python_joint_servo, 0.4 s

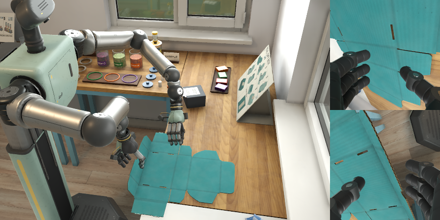R joints 95 21 -114 124 -69 -18 29, 406 -69 894, 16 4 -99, -94 33 -14, 62, tips 0 -40 145, 23 39 147, 0 39 147, -23 39 147. L joints 74 48 -97 93 -40 10 29, 575 121 873, 15 -60 -79, 28 79 -55, 45, tips 0 32 145, 23 -31 147, 0 -31 146, -23 -31 146. Torso joints 775. Base. Camera 742 -1016 1913, -16 79 -60, 98 17 -3
right.servo_j([1.659, 0.374, -1.986, 2.163, -1.197, -0.307, 0.504])
right.gripper.move(0.062)
right.move_thumb(0.000, -0.040, 0.145)
right.move_index(0.023, 0.039, 0.147)
right.move_middle(0.000, 0.039, 0.147)
right.move_ring(-0.023, 0.039, 0.147)
left.servo_j([1.291, 0.842, -1.690, 1.625, -0.691, 0.168, 0.515])
left.gripper.move(0.045)
left.move_thumb(0.000, 0.032, 0.145)
left.move_index(0.023, -0.031, 0.147)
left.move_middle(0.000, -0.031, 0.146)
left.move_ring(-0.023, -0.031, 0.146)
torso.move(0.775)
base.move(0.000, 0.000, 0.000)

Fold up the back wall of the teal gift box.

right.servo_j([1.659, 0.371, -1.986, 2.160, -1.198, -0.307, 0.501])
right.gripper.move(0.066)
right.move_thumb(0.000, -0.043, 0.145)
right.move_index(0.023, 0.041, 0.146)
right.move_middle(0.000, 0.041, 0.147)
right.move_ring(-0.023, 0.041, 0.147)
left.servo_j([1.290, 0.843, -1.690, 1.625, -0.690, 0.166, 0.516])
left.gripper.move(0.046)
left.move_ring(-0.023, -0.031, 0.147)
